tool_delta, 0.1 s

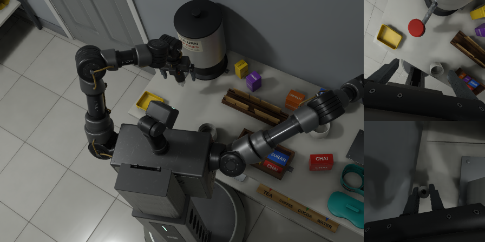R 573 1750 839, 52 85 -12, -22 0 -98, 22. L -272 1504 985, 0 100 0, 98 0 -20, 110. Base. Camera 2540, -15 88 45, 99 17 0

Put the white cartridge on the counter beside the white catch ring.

R500496475504500493478 L500499500500500500500
